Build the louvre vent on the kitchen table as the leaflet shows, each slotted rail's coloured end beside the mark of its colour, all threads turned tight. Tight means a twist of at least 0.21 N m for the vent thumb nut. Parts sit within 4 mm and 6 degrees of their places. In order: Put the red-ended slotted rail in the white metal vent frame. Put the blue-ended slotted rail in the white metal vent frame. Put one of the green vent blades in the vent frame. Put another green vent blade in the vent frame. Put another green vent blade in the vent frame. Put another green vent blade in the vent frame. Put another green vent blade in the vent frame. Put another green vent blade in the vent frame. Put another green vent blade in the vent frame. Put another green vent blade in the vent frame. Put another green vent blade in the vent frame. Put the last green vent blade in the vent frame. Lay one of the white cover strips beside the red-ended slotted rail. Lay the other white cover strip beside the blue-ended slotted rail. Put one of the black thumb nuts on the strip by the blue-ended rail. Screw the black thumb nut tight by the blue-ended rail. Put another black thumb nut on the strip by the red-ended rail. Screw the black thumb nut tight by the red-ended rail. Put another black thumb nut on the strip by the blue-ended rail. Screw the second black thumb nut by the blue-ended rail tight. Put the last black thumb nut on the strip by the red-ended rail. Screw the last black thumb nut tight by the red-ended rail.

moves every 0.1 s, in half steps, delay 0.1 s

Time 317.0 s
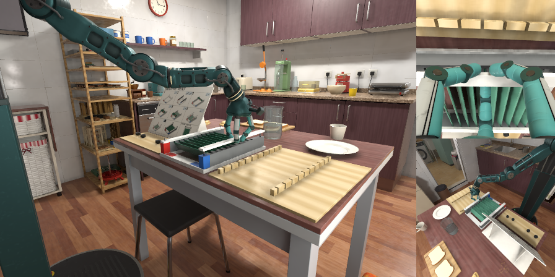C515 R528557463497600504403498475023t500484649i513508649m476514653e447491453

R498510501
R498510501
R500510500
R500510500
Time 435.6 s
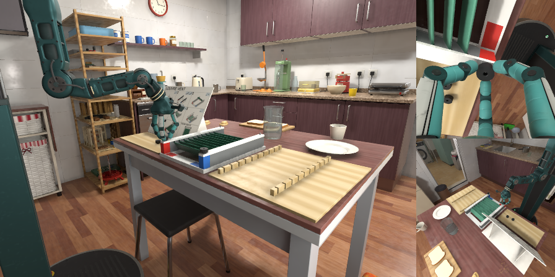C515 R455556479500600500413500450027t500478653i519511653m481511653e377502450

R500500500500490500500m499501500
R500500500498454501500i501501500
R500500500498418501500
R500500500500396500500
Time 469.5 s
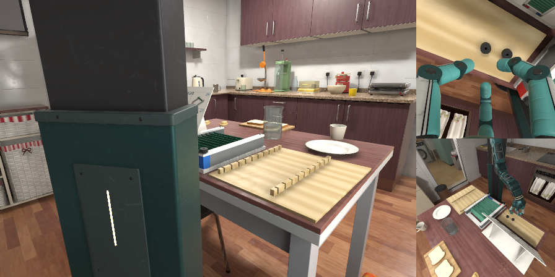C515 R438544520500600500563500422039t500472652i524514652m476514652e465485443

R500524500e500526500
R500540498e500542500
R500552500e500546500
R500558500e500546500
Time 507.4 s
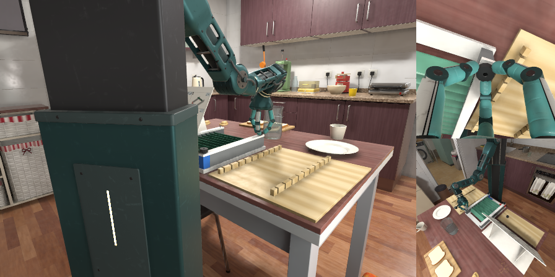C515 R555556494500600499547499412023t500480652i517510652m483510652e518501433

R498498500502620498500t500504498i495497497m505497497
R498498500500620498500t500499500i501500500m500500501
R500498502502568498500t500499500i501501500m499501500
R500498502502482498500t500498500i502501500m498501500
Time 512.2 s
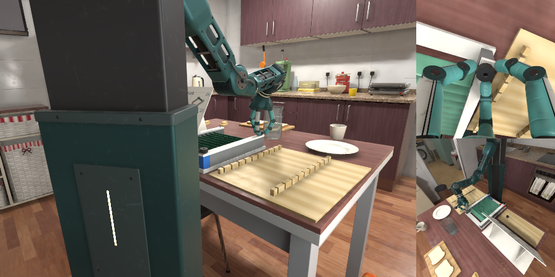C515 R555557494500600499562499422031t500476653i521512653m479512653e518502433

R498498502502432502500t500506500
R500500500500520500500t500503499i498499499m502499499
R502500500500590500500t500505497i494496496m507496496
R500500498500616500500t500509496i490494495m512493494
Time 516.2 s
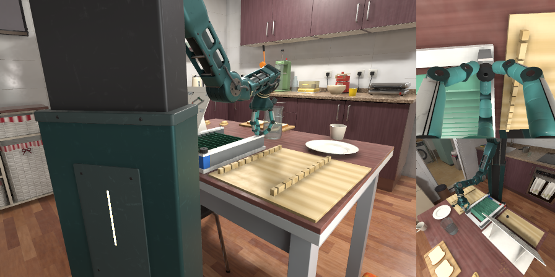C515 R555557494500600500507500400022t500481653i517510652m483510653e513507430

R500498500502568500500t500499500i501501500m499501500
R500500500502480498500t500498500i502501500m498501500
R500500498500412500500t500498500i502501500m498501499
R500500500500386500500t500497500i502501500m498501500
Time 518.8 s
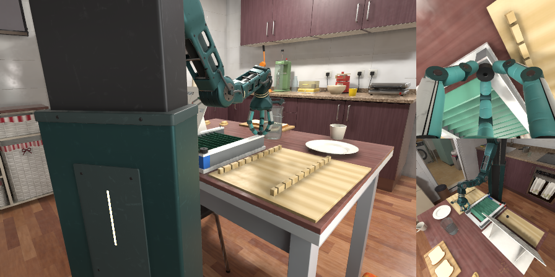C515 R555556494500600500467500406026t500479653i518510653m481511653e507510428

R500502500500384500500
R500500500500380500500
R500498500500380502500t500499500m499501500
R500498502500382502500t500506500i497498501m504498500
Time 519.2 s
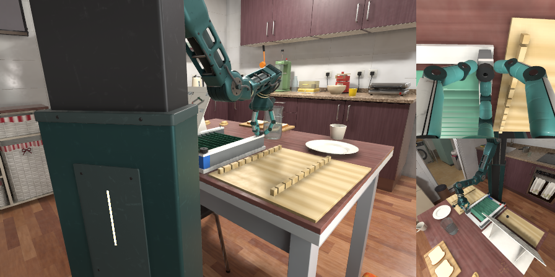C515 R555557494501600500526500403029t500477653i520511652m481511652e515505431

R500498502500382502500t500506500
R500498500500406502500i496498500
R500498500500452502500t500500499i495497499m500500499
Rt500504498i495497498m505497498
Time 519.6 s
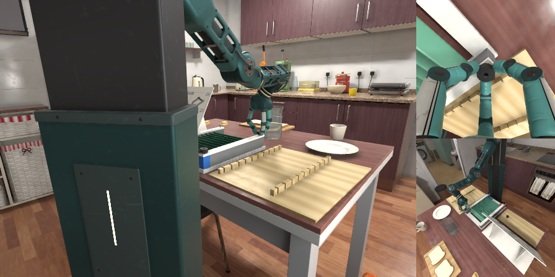C515 R555557494500600500591500458024t500480653i518510653m482510653e525491440

Rt500508496i491495495m510494495
R498498500500500500500t500512495i488493493m514492493
hold
hold
hold
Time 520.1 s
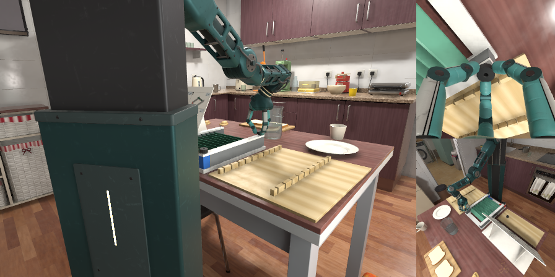C515 R555557494500600500593500464022t500481652i517510652m483510652e526490441

hold
R500496500
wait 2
R500496500500536500500t500515493i482490490m518489490
R500496500500574498500t500519491i478487487m523486486
R500496500500592498500i478487486
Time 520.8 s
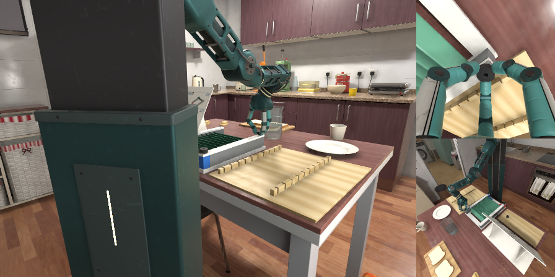C515 R555557494500600500586500449021t500481652i516509652m483510652e525491440

R500496500500594500500m523486486
R500496500502596500500
R500496500502596500500
R500496500500596498500
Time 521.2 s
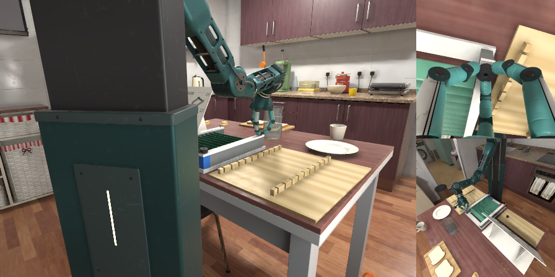C515 R555557494500600500537500407021t500482652i516509652m483510652e517503432

R500496498500596498500
R498498498500596498500
R498498500500590500500
R498498500500560500500
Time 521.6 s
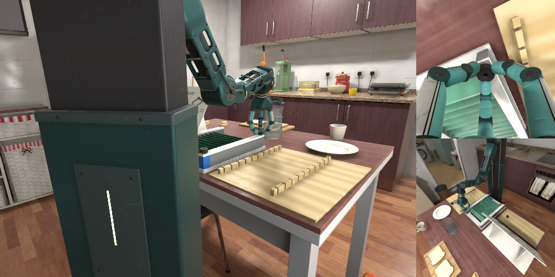C515 R555557494500600500474500404021t500482652i516509652m483510653e509509428

R498498500500526500500
hold
hold
Rt500514493i483490490m518489489
Rt500505498i494497497m507496497
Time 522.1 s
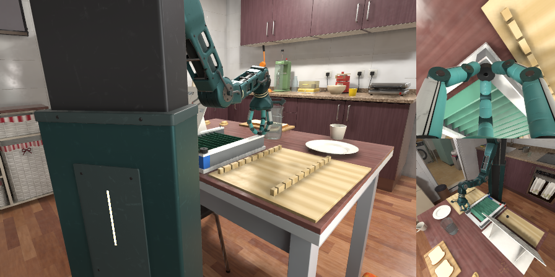C515 R555556494500600500457500410022t500482653i517510652m483510653e506510428

Rt500499500i501500500m499500500
Rt500499500m499501500
Rt500498500i501500500m498501500
R500500500500502500500t500498500i501501500m498501500
Rt500495500i503502500m496502500
Ri504502500m497502500
Ri502501500m498501500
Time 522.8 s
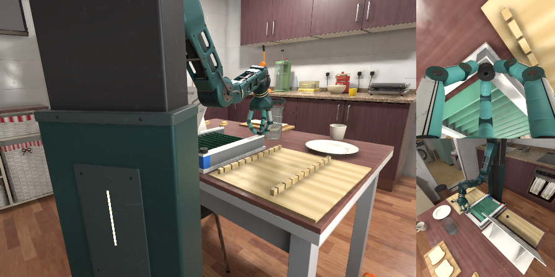C515 R555556494500600500456500410029t500478653i520511653m480512653e506510428

hold
R500500498500494500500
R500500498500456500500
R500500498500416500500
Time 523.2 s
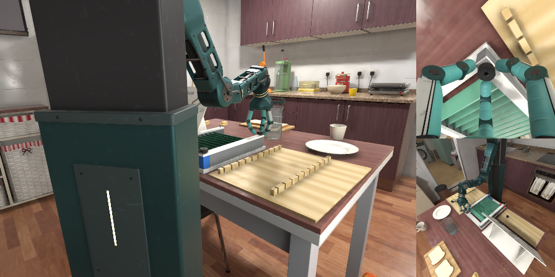C515 R555556494500600500457500410034t500475653i522513653m478513653e506510428

R500500500500394500500
R502500500500390500500
R502500502500388500500
R502498502500388502500
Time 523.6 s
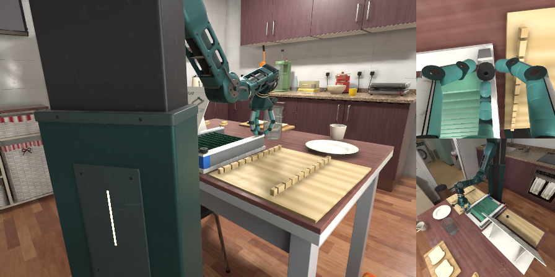C515 R555556494500600499512499401034t500475653i522513653m478513653e513506430

R500498500500388502500
R500498500502396502500
R498500500502432502500
hold
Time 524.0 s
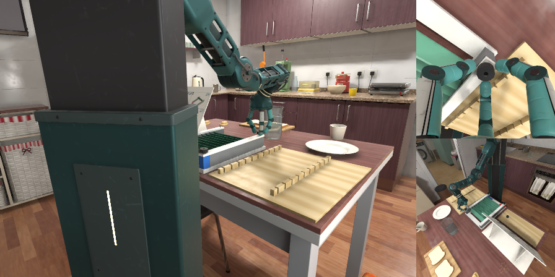C515 R555556494500600500584500445034t500475653i522513653m478513653e523495438

hold
R500498500498500500500t500504500i497498500m503498500
Rt500506500i495497500m505497500
Rt500506500m505497500
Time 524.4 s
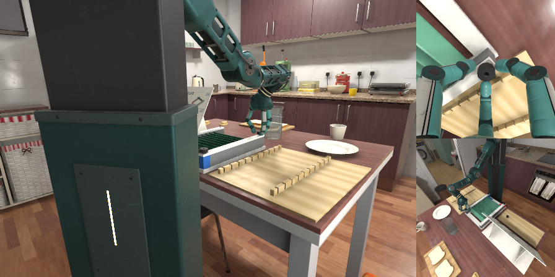C515 R555556494500600500590500456033t500475653i521512653m478512653e525492440

Rt500506500i495497500m506497500
Rt500502499i498499499m502499499
Rt500508496i490494495m510494495
Rt500515492i482489489m519489489
Rt500519490i476486485m524486485
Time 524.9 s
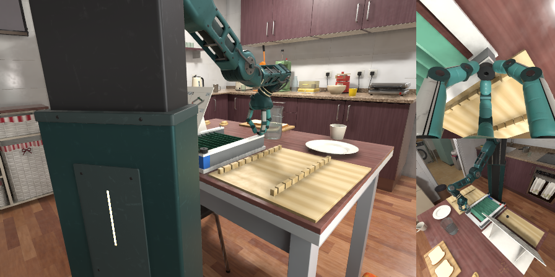C515 R555556494500600500590500456024t500481653i518510653m482510653e525492440

R500500500500506500500
R502500500500530500500
R502498500500558498500
R502498500500576498500
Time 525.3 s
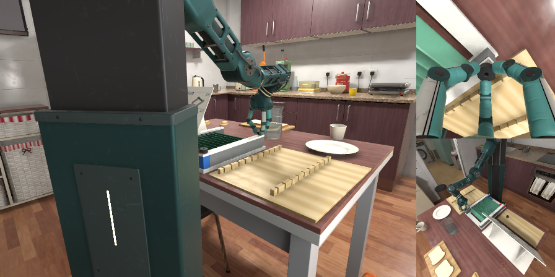C515 R555557494499600499586500449021t500482652i517510652m483510652e524493439

R502500500502580500500
R500500500502580500500
R500500500500580500500
R500500500500580500500
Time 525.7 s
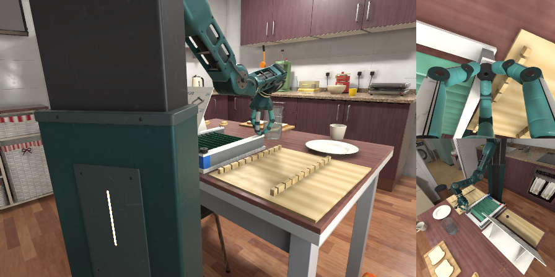C515 R555556494500600500549500413021t500482652i517510652m483510652e517503432

R500500498500576500500
R498498498502550498500
hold
hold
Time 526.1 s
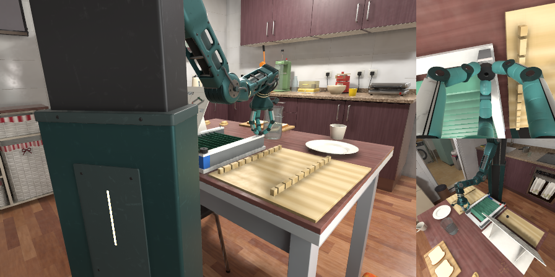C515 R555556494500600500503500400021t500482652i517510652m483510652e511508429

R500500500
hold
hold
hold
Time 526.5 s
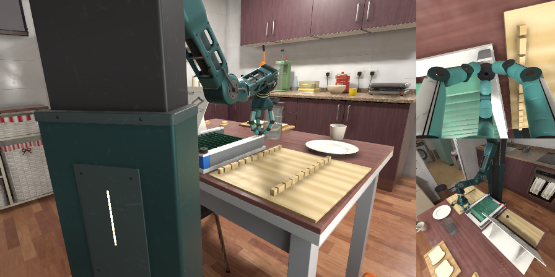C515 R555556494500600501503501400021t500482652i517510652m483510652e511508429

hold
R500500498
R500502498
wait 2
Rt500509496i488493494m512493494
Rt500501500i499500500m500500501
Rt500499500i501500500m499500500
Rt500499500i501501500m499501500
R500502500498502500500t500499499i501501499m498501499
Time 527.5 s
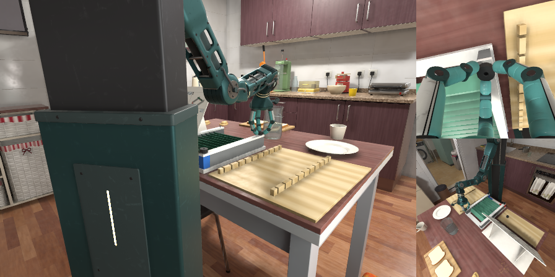C515 R555556494500600501502501400025t500480653i518511653m482510653e511508428

Rt500498499i502501499m498501499
Rt500493500i506504500m494503500
Rt500492500
Rt500495500i504502500
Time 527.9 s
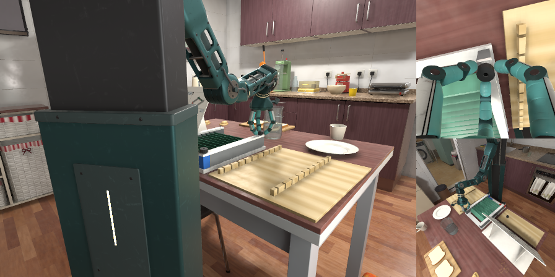C515 R555557494500600500502500400033t500475652i522513652m478512652e511508429

Ri501501500
R500500500
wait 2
R500484500
R494468500
R470462505502494500500
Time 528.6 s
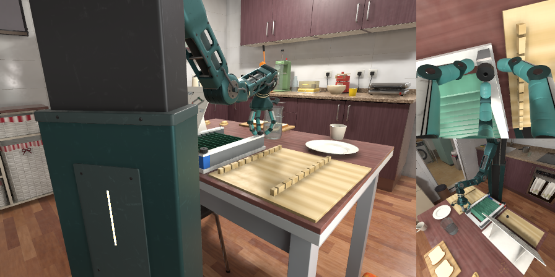C515 R555556494500600500501500400039t500472652i524514652m476514653e511508429

R438470511502486500500
R408484516502478500500
R390494520500474500500
R382502520500474500500
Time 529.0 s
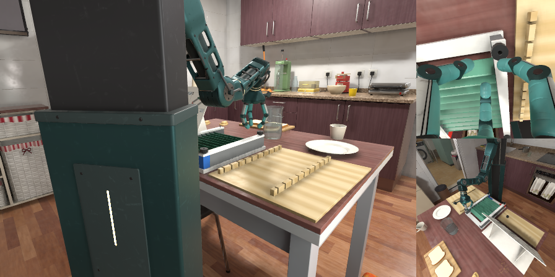C515 R545550496501600501510501401039t500472652i524514652m476514653e506510428

R384502520502474500500
R386502518502474502500
R386502518502472502500
R384502520502472502500
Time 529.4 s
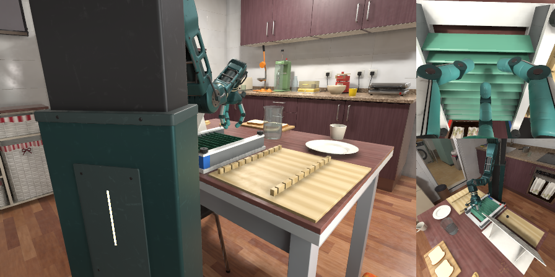C515 R521550500501600502528502404039t500472652i524514652m476514653e496514427

R384502520502472502500
R384502520502474502500
R384502520502474502500
R384502520502474502500
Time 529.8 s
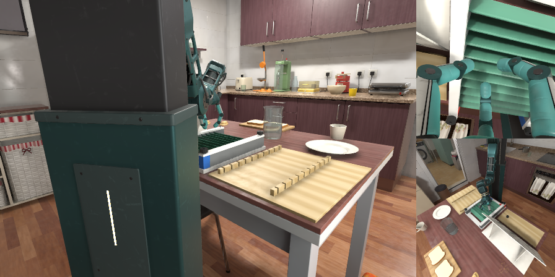C515 R497550504500600503546503412039t500472652i524514652m476514653e488516427

R384502520502474502500
R386502520504474502500
R386502518504474502500
R390502518502474502500
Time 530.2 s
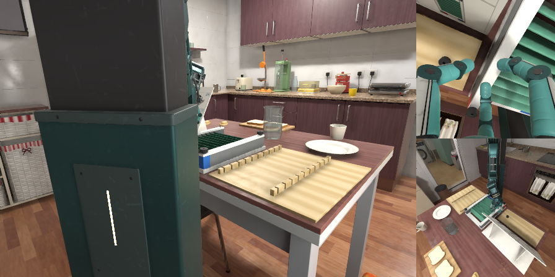C515 R473551507499600505562505422039t500472652i524514652m476514653e480515429

R398500518502476502500
R424500513502482502500
R448500509502488502500
R476500502500494502500
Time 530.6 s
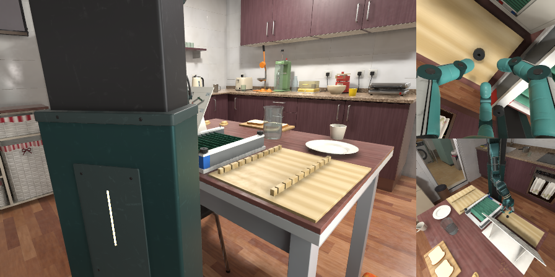C515 R453551511497600506574506433039t500472652i524514652m476514653e474513433

R492500502
hold
hold
hold
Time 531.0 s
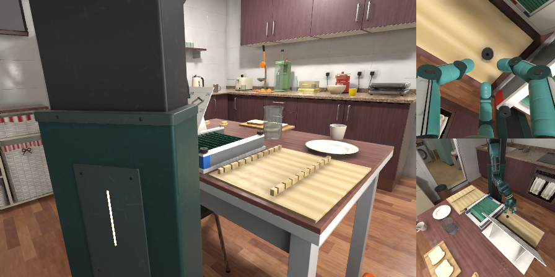C515 R450551511496600506576507435039t500472652i524514652m476514653e473513433

hold
R500504500
R500516500e500518500
R500534498e500536500
R500548498e500548498
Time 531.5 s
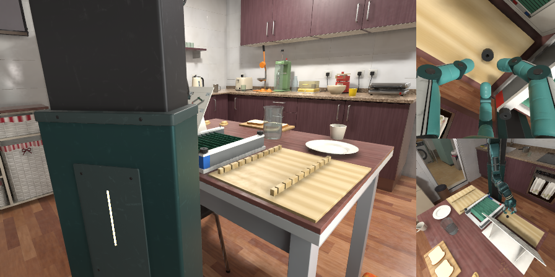C515 R450554511496600506576507435039t500472652i524514652m476514653e473514433

R500554500e500546498
R500552500e500544498
R502542500e500542500
R502524500e500538504
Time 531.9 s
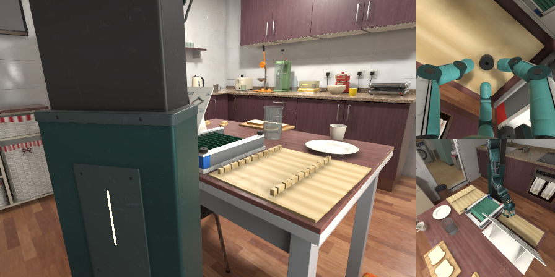C515 R450564511496600506576506435039t500472652i524514652m476514653e473523433

hold
hold
hold
hold
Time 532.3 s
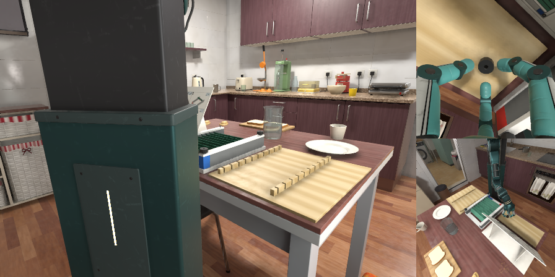C515 R450566511496600506576507435039t500472652i524514652m476514653e473528433

hold
R500512500
R498524500
R498530498
R500528498
